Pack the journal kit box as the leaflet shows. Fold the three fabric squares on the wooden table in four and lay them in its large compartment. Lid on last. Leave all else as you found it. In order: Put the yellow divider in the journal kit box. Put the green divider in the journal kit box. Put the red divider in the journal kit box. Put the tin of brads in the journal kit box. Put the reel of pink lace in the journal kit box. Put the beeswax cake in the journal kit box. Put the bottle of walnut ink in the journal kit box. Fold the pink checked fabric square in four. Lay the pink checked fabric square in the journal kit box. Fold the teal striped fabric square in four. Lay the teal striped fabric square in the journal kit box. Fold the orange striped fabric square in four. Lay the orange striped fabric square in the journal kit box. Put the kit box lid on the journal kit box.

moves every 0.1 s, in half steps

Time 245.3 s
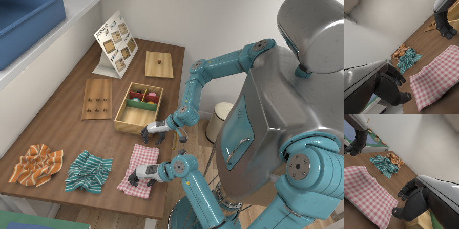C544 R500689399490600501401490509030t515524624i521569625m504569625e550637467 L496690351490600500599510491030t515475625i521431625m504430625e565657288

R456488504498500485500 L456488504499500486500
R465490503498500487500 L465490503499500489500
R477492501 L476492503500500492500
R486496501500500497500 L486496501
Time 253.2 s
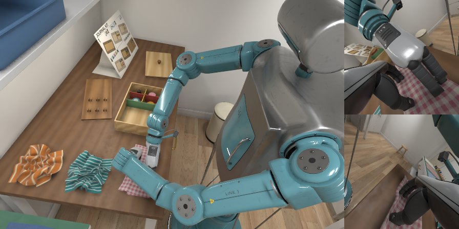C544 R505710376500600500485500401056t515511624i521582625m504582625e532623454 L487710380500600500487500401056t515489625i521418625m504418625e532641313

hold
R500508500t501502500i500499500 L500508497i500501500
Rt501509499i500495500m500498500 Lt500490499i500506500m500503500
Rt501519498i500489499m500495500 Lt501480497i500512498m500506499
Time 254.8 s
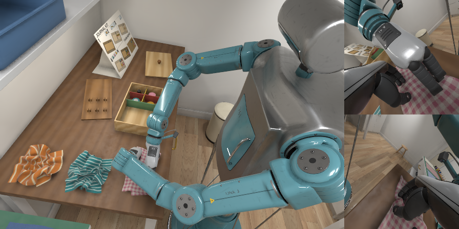C544 R504710375500600500485500401030t515527623i521572625m504573625e532623454 L486710380500600500487500401032t515476623i521430624m504429624e532640313

Rt500486501i500506501 Lt500509501i501491501m499493501
Rt500488501i500504501m500503501 Lt500507501i501493501
Rt500489501 Li500494501m499496501
R502508504t500498500i500501500 Lt500499501i500500501m500501501
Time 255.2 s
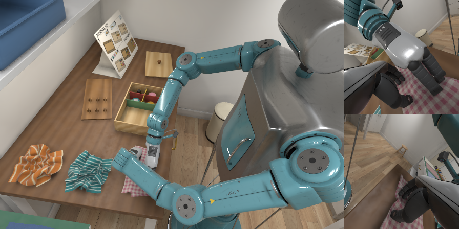C544 R504710376500600500485500401044t515517624i521575626m504575625e532623454 L487710380500600500487500401042t515482624i521425625m504425625e532641313

Rt501510499i500495499m500498499 Lt500492499i500503500m500501500
Rt502520497i500489498m500494499 Lt501482496i500510498m501504499
Rt503528493i500484496m500491498 L501510499t502474493i499515496m501508498
Rt502524493i500486497m500492498 Lt502478494i499515497m500508499
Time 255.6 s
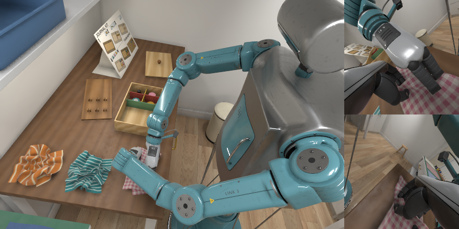C544 R505710376500600500485500401012t516538620i521562623m504568623e532623454 L487710380500600500487500401013t516462620i521437623m505431623e532641313

Rt501514496i500491498m500493499 Li500510498m500507499
Rt500502500i500498500m500497500 L500506497t500496500i500504500
R500506503t500496502i500500501m500499501 Lt499502502i500501500m500502501
Rt499494503i500501501 L500508497t499505503i500499501m500500502
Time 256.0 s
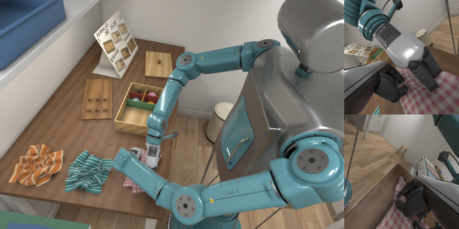C544 R505710376500600500485500401005t516542620i521560623m504564623e532623454 L487710380500600500487500401005t516458620i521440623m504436623e532641313

R499508501t499493504i500502502m500501502 Lt499506503i500498502
Rt499493503i500503502 L500510497t499506503i500497502
Rm500501501 L500510497t500505502
Rm500500501 L500510497t500504501
Rt500494502i500504501m500501501 Lt500507501i500495501
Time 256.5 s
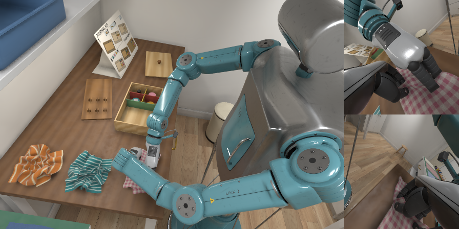C544 R504710376500600499485499401010t516537622i521560624m504563624e532623454 L487710380500600500487500401008t516462622i521441624m504437624e532641313

R502508504t499491502i500506501m500503501 Lt499510502i501493502m500497502
Rt499490502i500507501m500504501 L500508497t499511502i501492502m500496502
Rt499489502i500506501m500504501 Lt499510502
Rt500490502i501505501m500503501 Lt500509501i500493501m499496501
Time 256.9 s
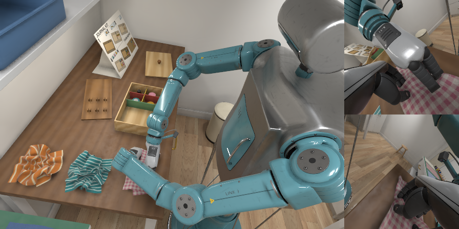C544 R504710376500600500485500401020t515531623i521566625m504567625e532623454 L487710380500600500487500401020t515470624i521436625m505435625e532641313

Rt500490501i501504501 Lt500508501i500494501m499496501
Rt500490501i501504501m500502501 Li500494501
R502508504t500497501i500499501m500498501 Lt500501501i500497501m500498501
Rt501506500i500498500m500499500 Lt501490498i500504499m500502499
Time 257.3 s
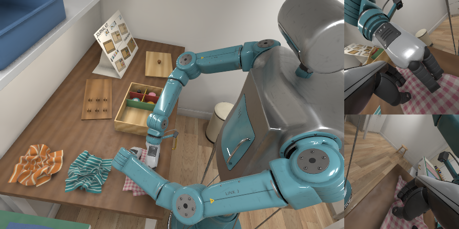C544 R504710376500600500485500401026t515526624i521567626m504567626e532623454 L486710380500600500487500401025t515474624i521433625m504433625e532641313

Rt501517496i499491497m500496498 L503508497t502481495i500511497m500506498
Rt502525492i499486495m500493497 Lt502475491i500515495m500508497
Rt502523492i499487496m500492498 Lt502481493i500512496m500507498
R500504500 L499506499i500508498
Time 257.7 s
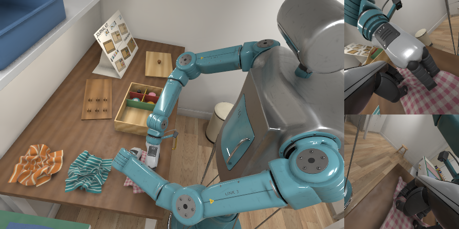C544 R504710376500600500485500401001t516543620i520558623m504561623e532623454 L487710379500600500487500401001t517457620i521443622m504440622e532641313

R500504500i500492498m500496499 Li499508498m500503500
R501506501t501510496 L500508500m500503500
R501508501t501507498i500494499m500497500 Lt501491497i499507498
Rt500502500i500497499m500498500 Lt500495499i500505499m500502500
Rt500505499i500495499m500497500 L500508497t501492498i500507498m500503500
Rt500507498m500497499 Lt501490497i500507498
Rt501511496i500492498m500496499 Lt501486495i499510497m500505499
Rt502516493i500489496m500494498 Lt501484493i499512496m500506498
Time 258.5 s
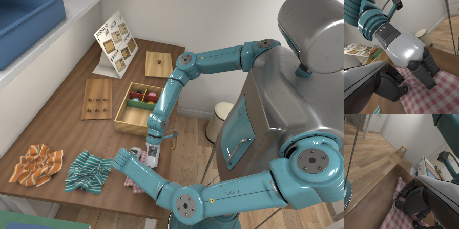C544 R504710376500600500485500401001t516543622i521557624m504559624e532623454 L487710380500600500487500401000t516458622i521443624m504442624e532641313

Rt502517493i499488496m501493498
R500508503i499488495 Lt502483493i500513495m501506498
hold
Rt502518492i500487495m500493497 Lm501506498
Lm500507498
hold
Lt501482492
hold
Li499514495
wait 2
Lt501481492i498514494m500507497
hold
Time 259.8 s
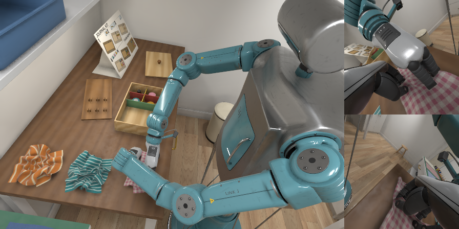C544 R504710376500600500485500401000t517543622i522557624m504558625e532623454 L487710380500600500487500401000t516458622i521444624m504443624e532641313

R501508501 L501508496
R501506501 L500506497
R501502501 L500502497
R501496501 L500496497
R501488501m500493497 L501488499t502480491
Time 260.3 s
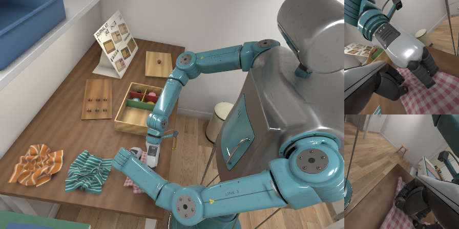C544 R504709376500600500485500401000t517543622i522557624m504558624e532623454 L487710379500600499487499401000t516458622i521444625m504443624e532641312

R500480500i498486494 L500480500i499515494m501507497
R500474500 L500476500
R500474500500498500500 L500474500
R500474500t502518492 L500472500
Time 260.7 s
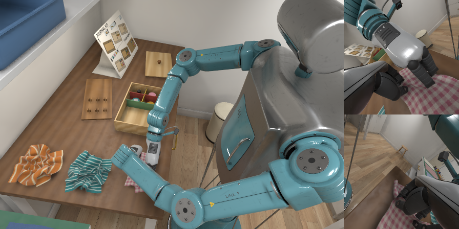C544 R505705376500600500485500401000t516543622i520557624m504557624e531620456 L487705379500600499487499401000t516458622i520444625m504444624e531640310

R500474500 L500474500
R500478500 L500478500m500507497
R500482500 L500482500
R500486500 L500486500
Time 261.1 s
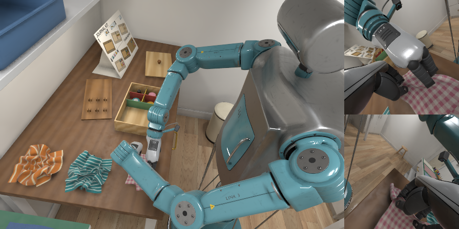C544 R505700376500600500486500401000t516543622i520557624m504557624e531617458 L487700379500600499487499401000t516458622i520444625m504444624e531639308

R500490500 L500492500
L500496500
L500498500
R500500500501500501500
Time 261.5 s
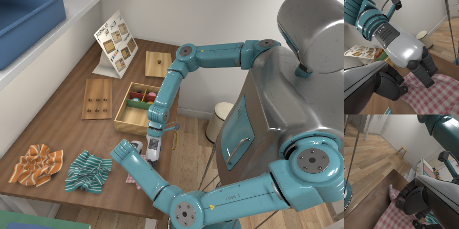C544 R505698376500600500486500401000t516543622i520558624m504557624e531616458 L487698379500600499487499401000t516458622i520444625m504444624e530639307

hold
hold
hold
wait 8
R500496500 L500496500
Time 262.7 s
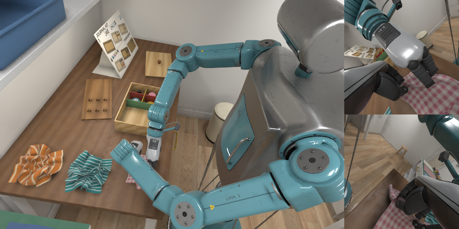C544 R505698376499600501486501401000t516543622i520558624m504557624e531616458 L487698379500600499487499401000t516458622i520444625m504444624e530639307

R500490500 L500488500
R500478500 L499478499
R501468501 L499470499
R499458501e493470510 L499458501501498499500
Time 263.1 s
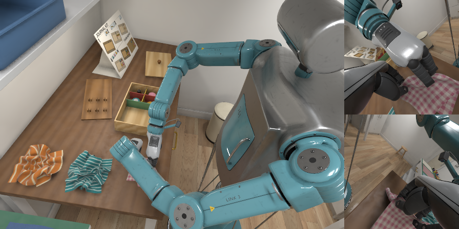C544 R505693376499600501486501401000t516543622i520558624m504557624e530614459 L487693379500600499487499401000t516458622i520444625m504444624e530638306

R499452501e492466512 L500450500
R500446503499498499500e495466514 L500446500
R500444503 L500444500500498500500
R499442501 L499442501
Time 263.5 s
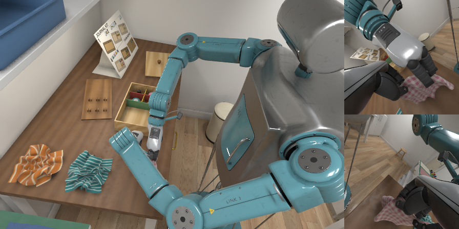C544 R504681377499600500487500401000t516543622i520558624m504557624e529607462 L487681379500600500489500401000t516458622i520444625m504444624e528635303

R500444503 L499444499
R500444500 L497444500
R500446500 L499446501501498499500
R500456503 L499454501
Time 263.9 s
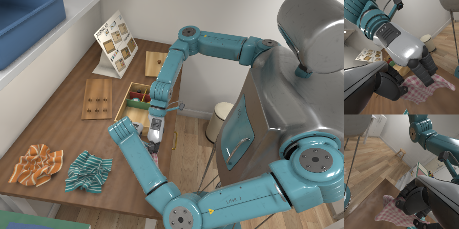C544 R504670377500600500486500401000t516543622i520558624m504557624e529600465 L486669379500600501490501401000t516458622i520444625m504444624e525632301

R499464501 L500464500
R500476500 L500476500
R500486500 L500484500
R500494500
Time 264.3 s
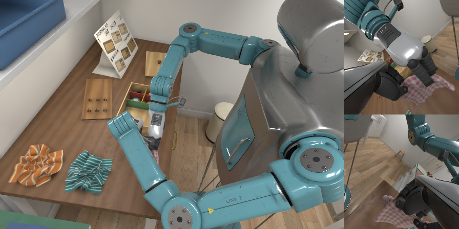C544 R504665377500600500487500401000t516543622i520558624m504557624e529598466 L486665379501600501490501401000t516458622i520444625m504444624e524630301

hold
hold
hold
hold
